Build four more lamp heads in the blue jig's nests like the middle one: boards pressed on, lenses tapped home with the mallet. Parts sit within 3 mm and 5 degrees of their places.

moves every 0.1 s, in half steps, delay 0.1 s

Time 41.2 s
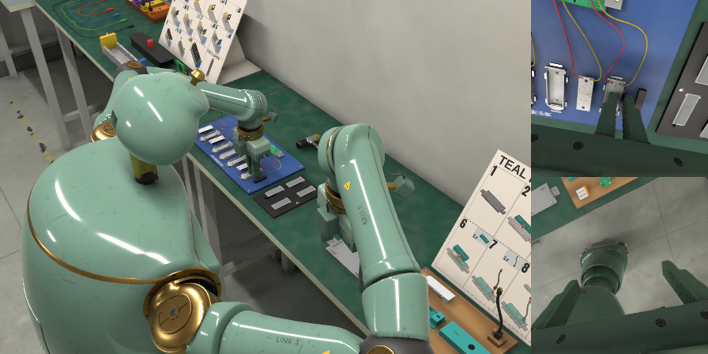C540 R525683415500600500540500408110e532656348 L482761569500600500554500416010e412687573

L500518500
hold
hold
L498506499
L497494501
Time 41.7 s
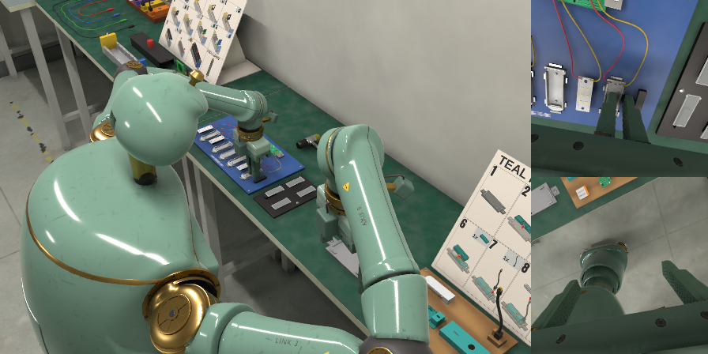C540 R525683415500600500540500408110e532656348 L482761569500600500554500416010e413687573

L497482505
L492474512499500502500
L482478531493498510500
L472488549489498517514
L476502544490498515500
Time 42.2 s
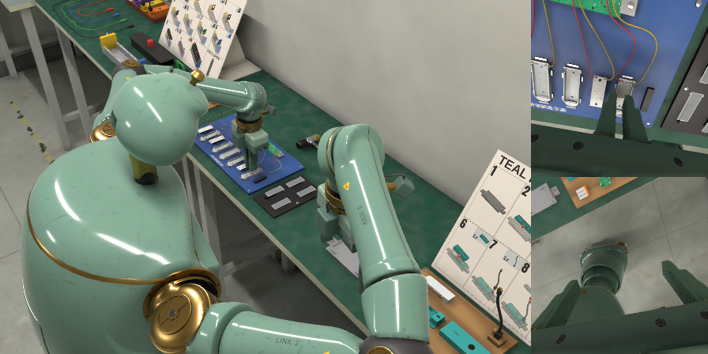C540 R525683415500600500540500408110e532656348 L479757574495600497555500417010e412686573

L484510528494500508500
L492508512
hold
hold
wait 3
L500502500
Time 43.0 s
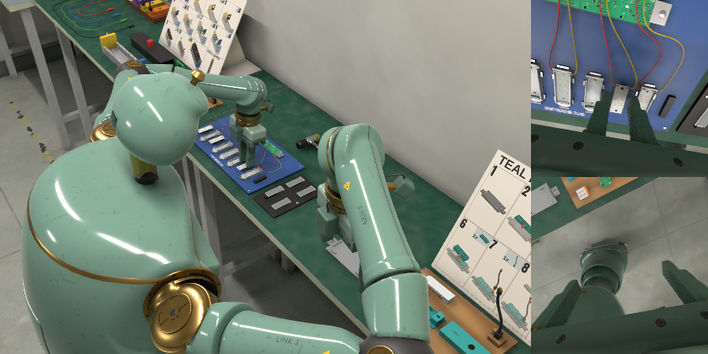C540 R525683415500600500540500408110e532656348 L477758579490599493555500417024e413686573

L498506499
L498508499
hold
L500502500
L500502500
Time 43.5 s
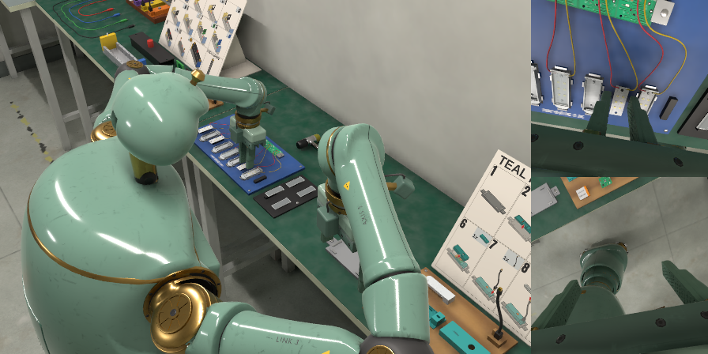C540 R525683415500600500540500408110e532656348 L477760579490599493555500417024e413686574

hold
hold
L498500499500498500490
hold
L500500500500500500500
hold
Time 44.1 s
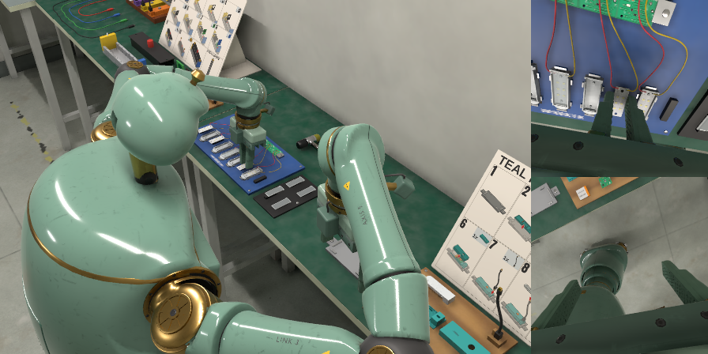C540 R525683415500600500540500408110e532656348 L476760579490599493556500417017e413687573

L500498500
L499492502
L496486502503500499500
L491488511507500500500
L487492520513500499500
L481496528517498499500
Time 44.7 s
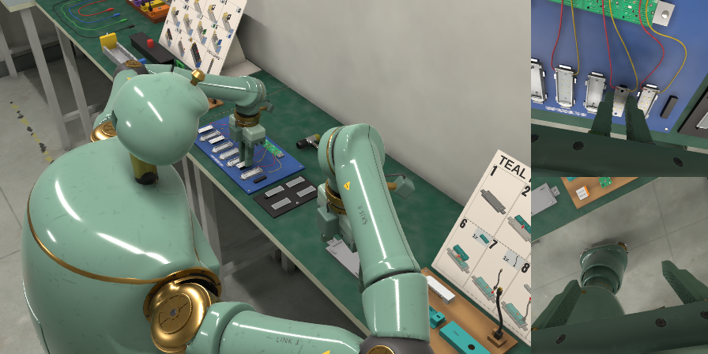C540 R525683415500600500540500408110e532656348 L475758581490599496555503417017e411686573

L479498532522498500500
L482500527517498499500
L489502517510500499500
L494502508504500501500
hold
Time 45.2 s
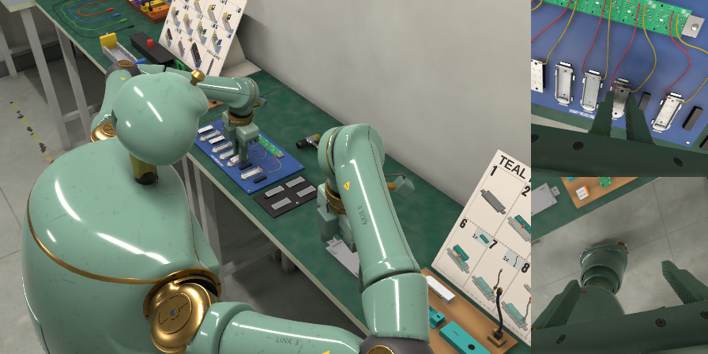C540 R525683415500600500540500408110e532656348 L472758587491599509556513418017e407686573

hold
hold
L498502499
L498504499
L498506499501500498500
hold
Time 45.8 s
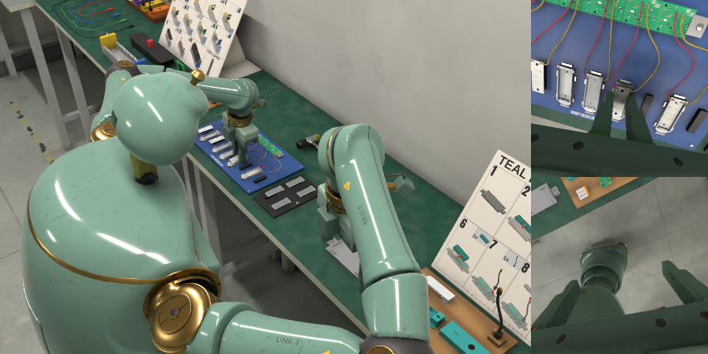C540 R525683415500600500540500408110e532656348 L471759587491599510556514419017e407686573

L499502497
L501500496498500499500
L501500498492500494500
L500500500487502491500
L500500500485502490500
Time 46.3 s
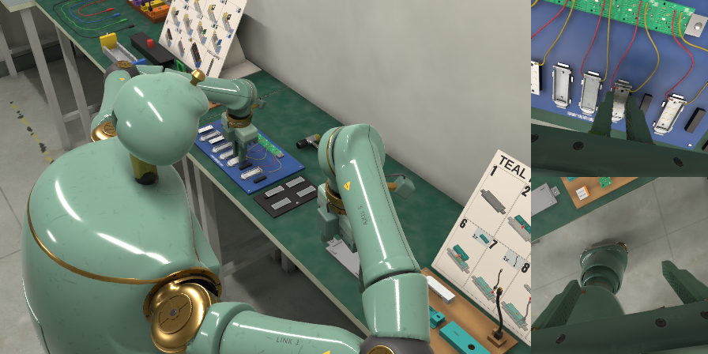C540 R525683415500600500540500408110e532656348 L472760587493600507557509418017e407686573

L500500500487502491500
L499500502492500494500
L497500501497500498510
L498498499
hold
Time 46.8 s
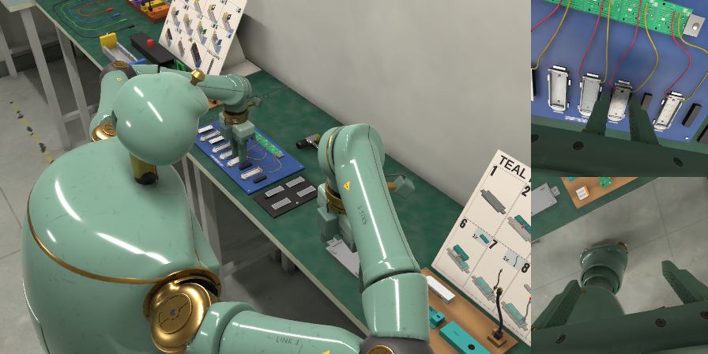C540 R525683415500600500540500408110e532656348 L471760587498600499556500417027e404686572

L500500500501500498500
L497500501502500497500
L497496501502500497492
L498492499
L500490500500500500508
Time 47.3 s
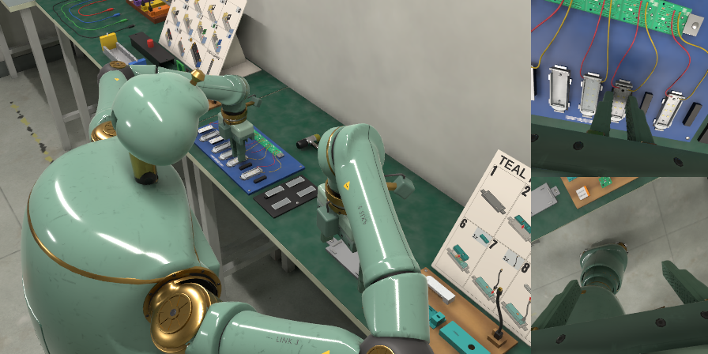C540 R525683415500600500540500408110e532656348 L471759587500600500556500417019e403686572

L501492498
L501494498
hold
hold
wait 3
L499502490500500500483
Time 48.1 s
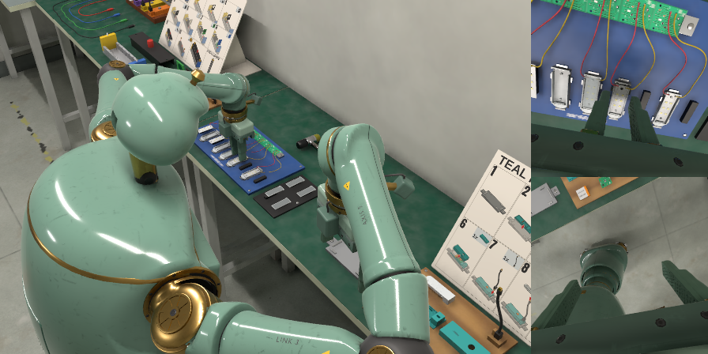C540 R525683415500600500540500408110e532656348 L471758587500600500556500417027e403685572

L501506481
L501508484
L502510494
L501512498
L500512500
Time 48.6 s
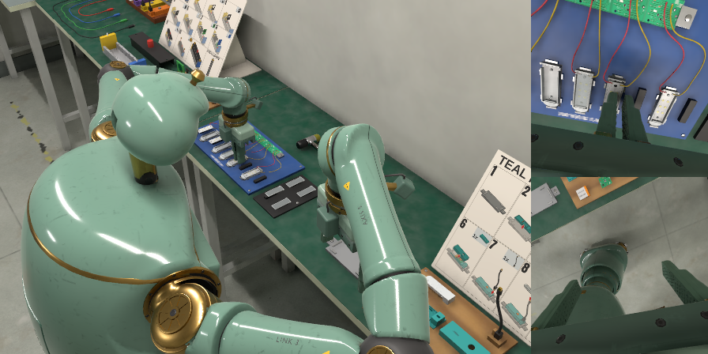C540 R525683415500600500540500408110e532656348 L472760584500600500556500417009e403686572

L498512499
L498518499
L498518499
L498514499
L498506499
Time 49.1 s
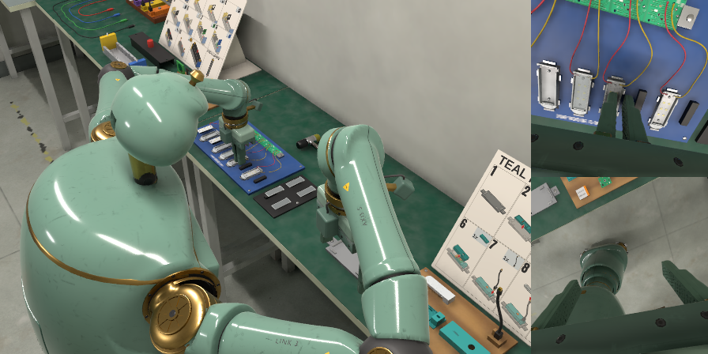C540 R525683415500600500540500408110e532656348 L472761584500600500556500417009e404686572

L497496501
L496484502
L491474511
L479478532498502503500
L464488558496502507515
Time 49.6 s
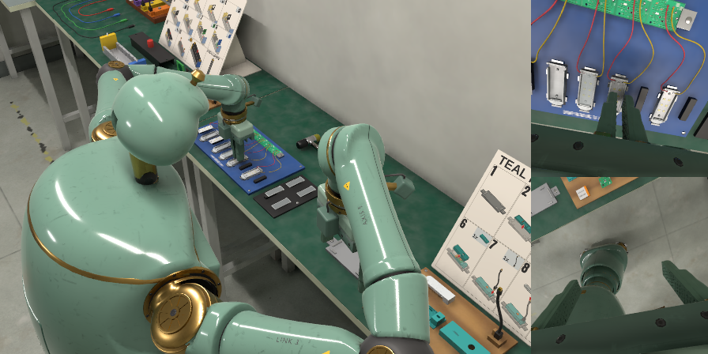C540 R525683415500600500540500408110e532656348 L470757587499600499556500417009e402685572

L450494579493502510500
L442498591493502510500
L448500583493502510500
L459500566496502509500
L473506544
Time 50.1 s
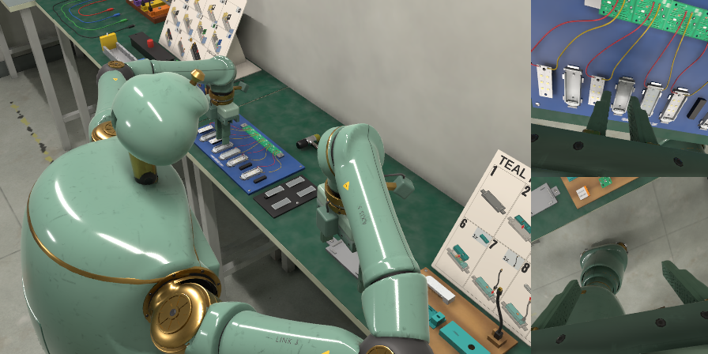C540 R525683415500600500540500408110e532656348 L457757607491599493554499416024e404686572

L485510523
L493508510
hold
L500500500
hold
hold
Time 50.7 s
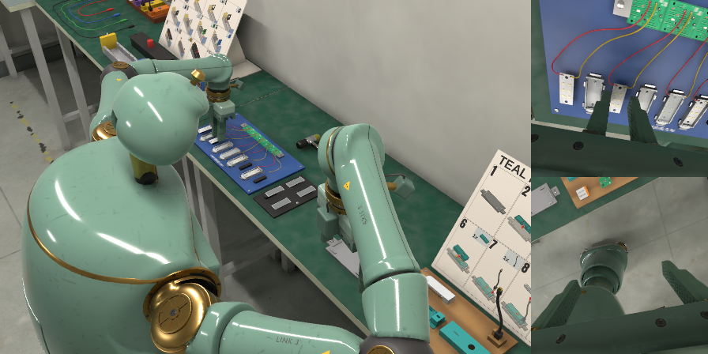C540 R525683415500600500540500408110e532656348 L455758611490599493554500416024e405686572

hold
hold
L499500497
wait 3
L499498502
L498498506
L499502504
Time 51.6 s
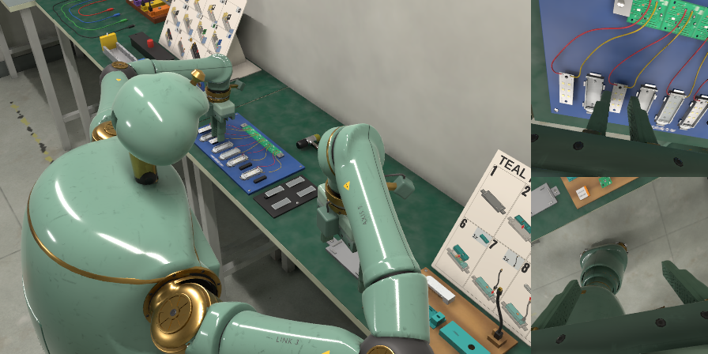C540 R525683415500600500540500408110e532656348 L455758611490599493554500416024e404686572

L499504502
L498506499
L498506499
hold
L500502500
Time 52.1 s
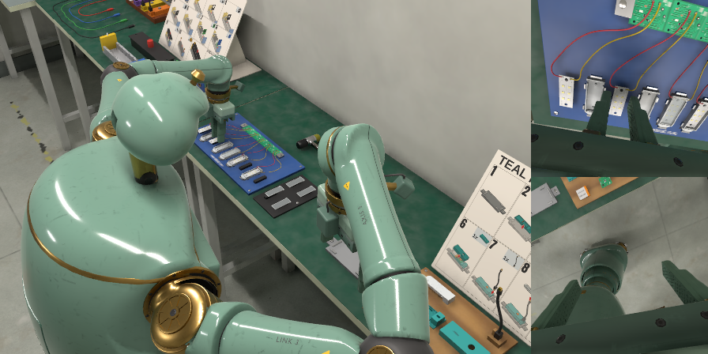C540 R525683415500600500540500408110e532656348 L455760611490599493554500416024e405687572

hold
hold
L498498499500500500490
hold
hold
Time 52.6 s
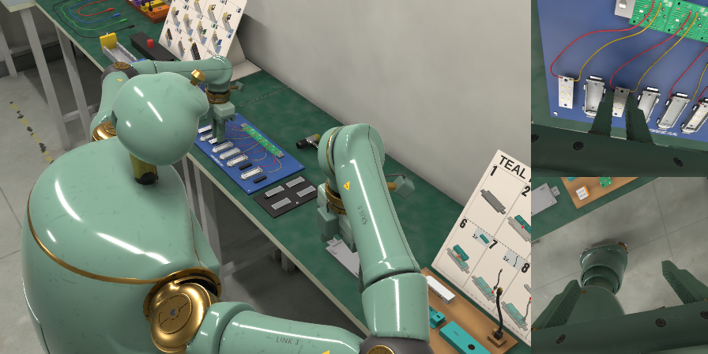C540 R525683415500600500540500408110e532656348 L455760611490599493554500416017e405687572

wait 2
L500492500
L502486497498500499500
L506486487497500493500
L513492477496498488500
L518496469494498484500
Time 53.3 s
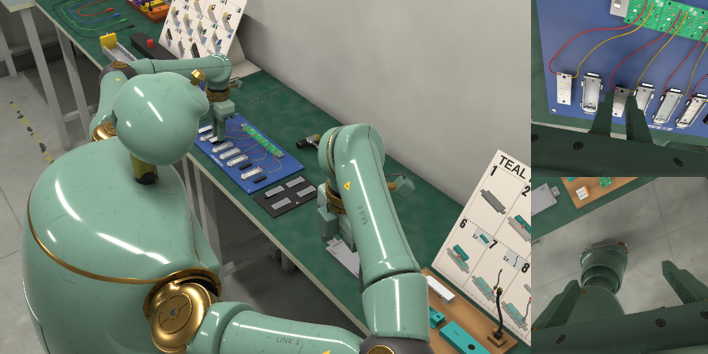C540 R525683415500600500540500408110e532656348 L456758609494599492554496416017e403686572

L522498467492500480500
L516500472494500484500
L509502482495500489500
L506502492
hold
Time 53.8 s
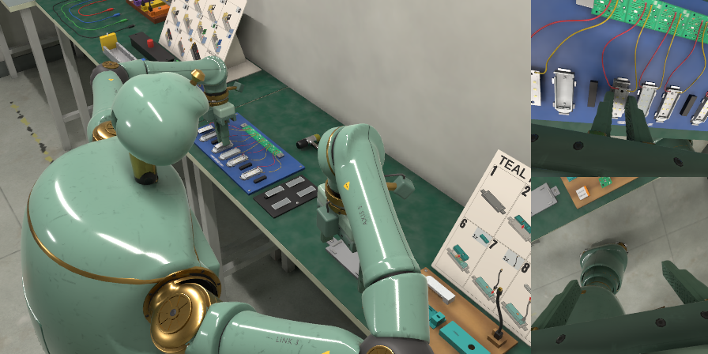C540 R525683415500600500540500408110e532656348 L460758603505599487554486417017e399685571

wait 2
L500502500
L500506500
L500506500
L498504499
L497502501502500501500
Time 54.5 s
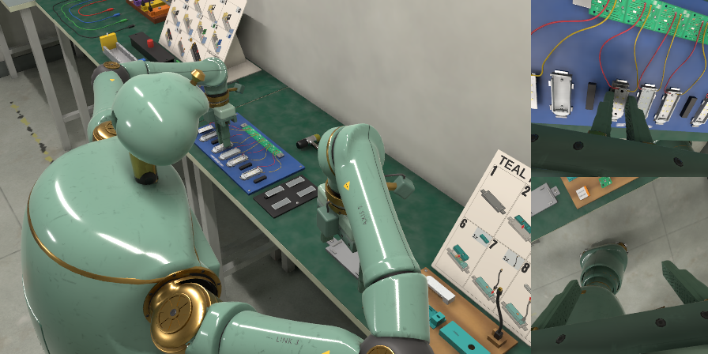C540 R525683415500600500540500408110e532656348 L460759603505599487554486417017e400685571

L496500502503498502500
L499500502508498506500
L500500500513498509500
L501500498515500510500
L498500499513498509500
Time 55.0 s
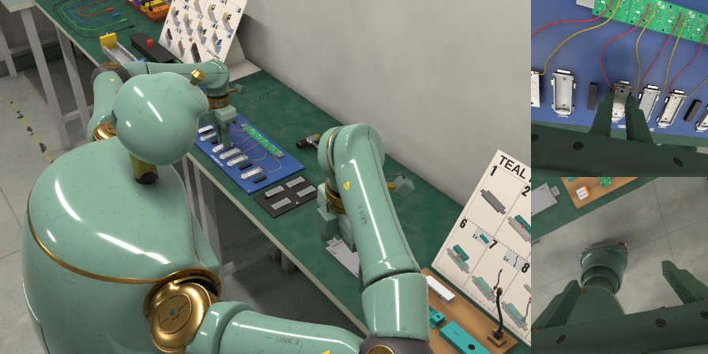C540 R525683415500600500540500408110e532656348 L460760603501600494555494417017e400685571

L500500500508498506500
L500500500503500502503
hold
L498498499
L498498499502500497500
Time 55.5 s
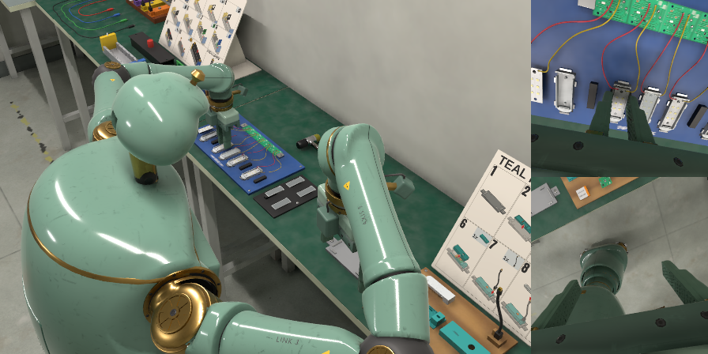C540 R525683415500600500540500408110e532656348 L460760603497600499555500417020e400686571

L499498497502500494500
L499496497
L498494499500500500506
L497492501500500500500
L499492502
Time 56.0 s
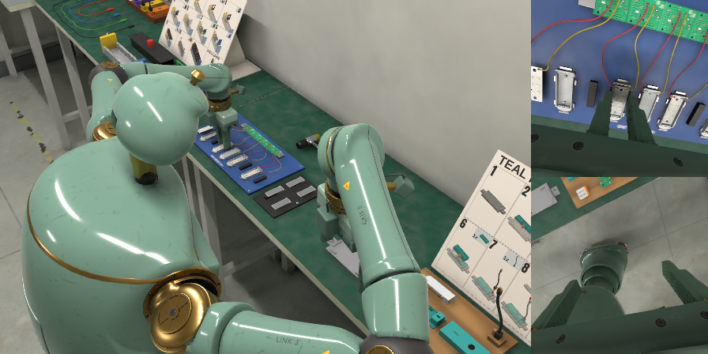C540 R525683415500600500540500408110e532656348 L460759603500600500555500417026e398685571

L500494500
L500496500
hold
hold
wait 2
L489502505500500500484
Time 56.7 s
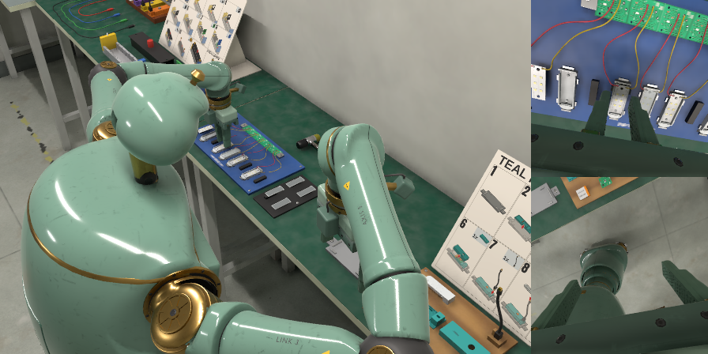C540 R525683415500600500540500408110e532656348 L460758603500600500555500417026e398685571

L482506509
L486508507
L494510501
L500512500
L500512500
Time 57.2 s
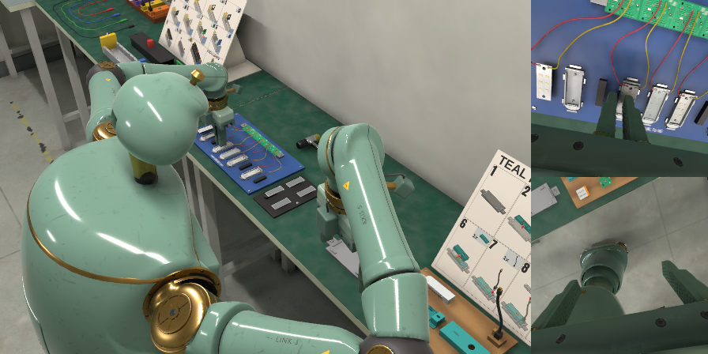C540 R525683415500600500540500408110e532656348 L458760604500600500555500417010e397685571

L500512500
L498518499
L498518499
L498516499
L498506499
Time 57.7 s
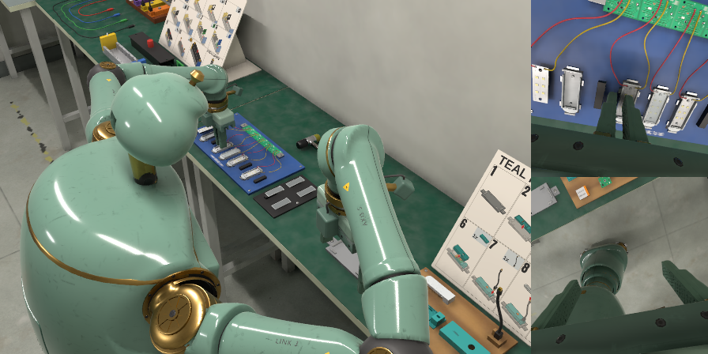C540 R525683415500600500540500408110e532656348 L458761604501600500555500417010e397685571

L497496501
L497484505
L490474515
L474476543497502505500
L458488571492504512514
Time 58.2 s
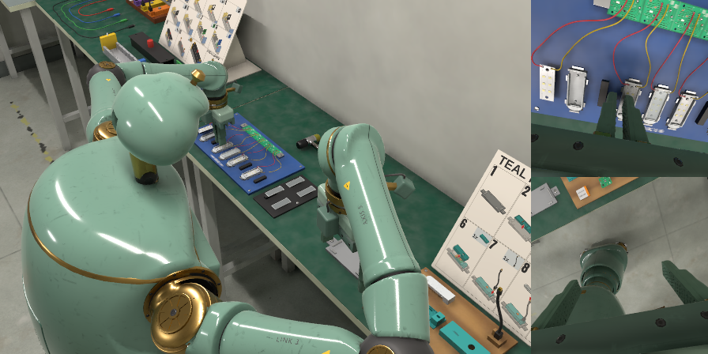C540 R525683415500600500540500408110e532656348 L456757607500600499555500417010e397685571

L453496582493504514500
L455500576494504513500
L467506553496502509500
L480510530
L491508513
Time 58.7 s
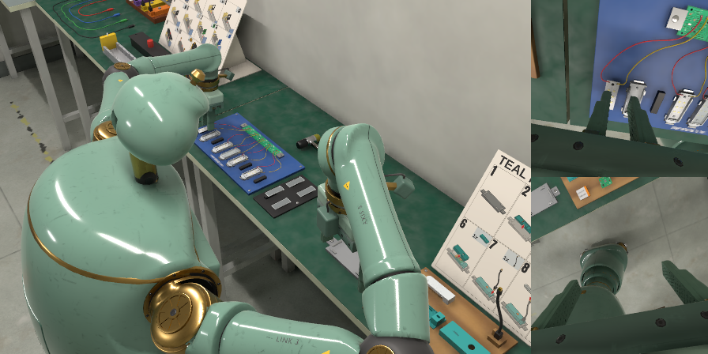C540 R525683415500600500540500408110e532656348 L446757624490599493553499415024e408688573

hold
hold
hold
L500502500
L498506499
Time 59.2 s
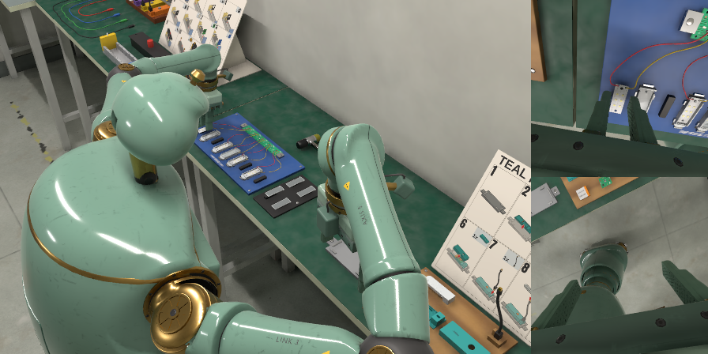C540 R525683415500600500540500408110e532656348 L445758625490599494553500415024e408688573

L498506499
L498506499
hold
L500502500
hold
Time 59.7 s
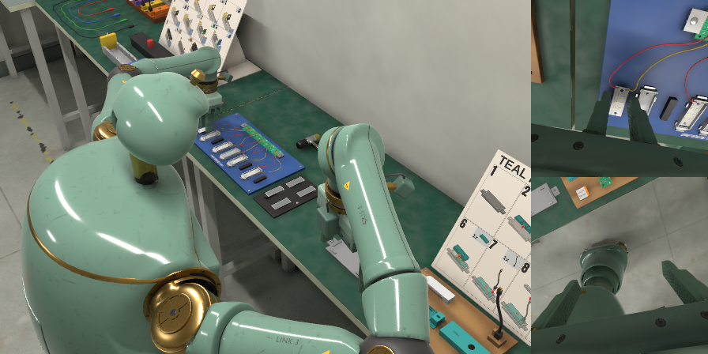C540 R525683415500600500540500408110e532656348 L445760625490599494553500415024e408688573

hold
L498498499500500500490
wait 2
L500500500
L500498500
L500492500
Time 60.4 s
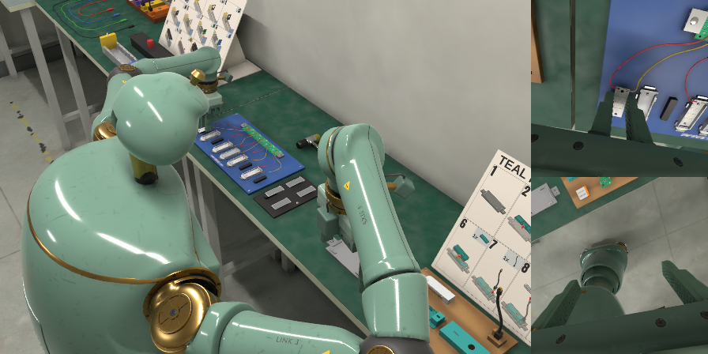C540 R525683415500600500540500408110e532656348 L445760625489599494553500415017e408688573

L501488498499500497500
L505488489497500493500
L512492479495498489500
L517494471492496483500
L519496467492496480500
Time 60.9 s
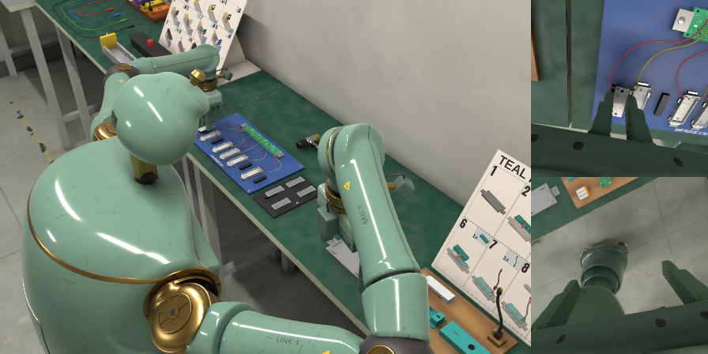C540 R525683415500600500540500408110e532656348 L447758622495600491554495416017e404687572

L515500474494498484500
L509502482495500489500
L504502493
L501500498
hold
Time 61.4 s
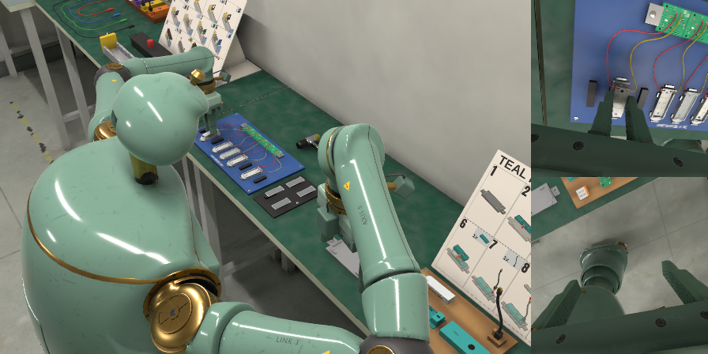C540 R525683415500600500540500408110e532656348 L450758618505599487554486417017e401686572

hold
L498502499503498499500
L501506498506498499500
L501506498
L500504500
L497502501
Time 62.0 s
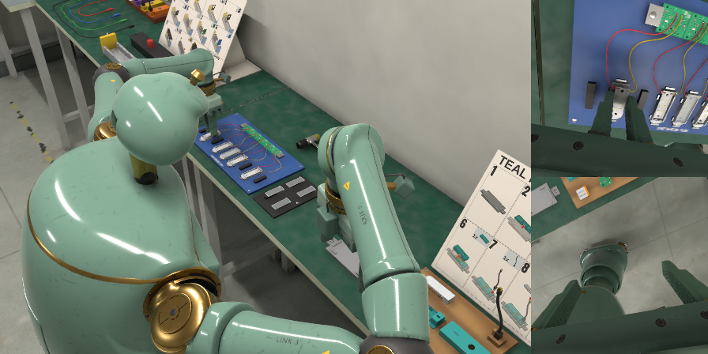C540 R525683415500600500540500408110e532656348 L450759618506599489554488417017e400686571

L496500502503500502500
L497500501508498506500
L500500500513498509500
L501500498515498510500
L500500500513498509500
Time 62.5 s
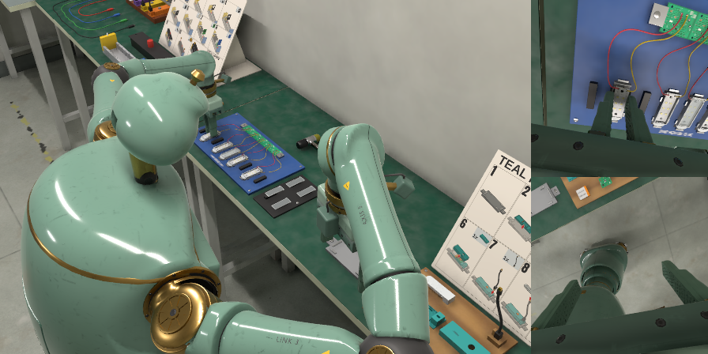C540 R525683415500600500540500408110e532656348 L450760618501600496555496417017e399686571

hold
L498500499502500501510
hold
hold
L501498498499500497500
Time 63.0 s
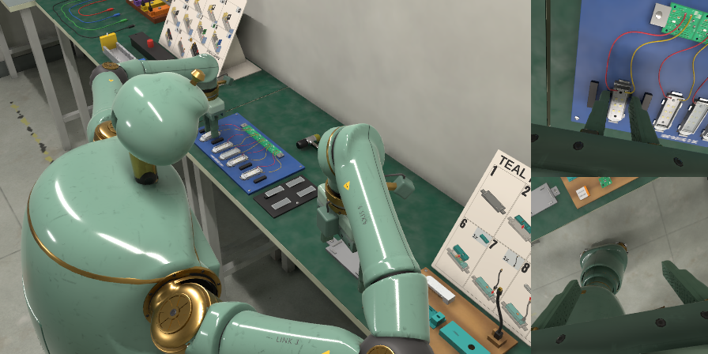C540 R525683415500600500540500408110e532656348 L450760618498600501556502417027e399686571

L502498497
L499496497498500499492
L498494499498500499500
L499492502498500499504
L499490502
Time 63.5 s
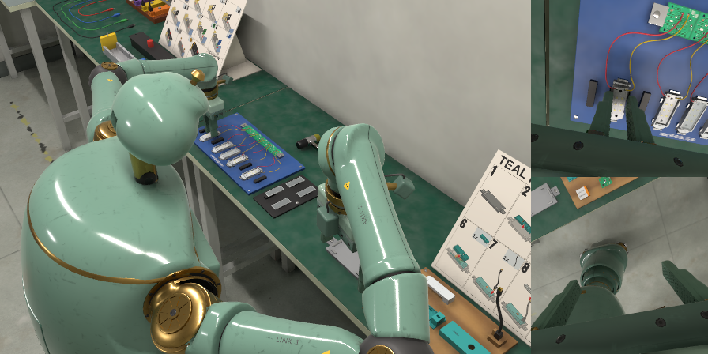C540 R525683415500600500540500408110e532656348 L450759618500600500556500417019e398685571

hold
hold
hold
hold
hold
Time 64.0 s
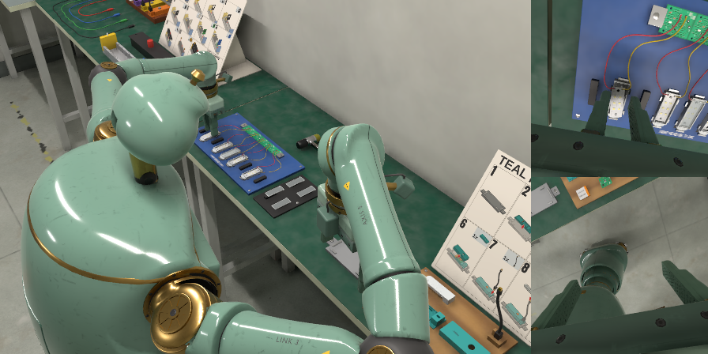C540 R525683415500600500540500408110e532656348 L450758618500600499556500417026e398685571

hold
L494500498500486500500
L489500498500472500500
L491502499500478500500
L496504499
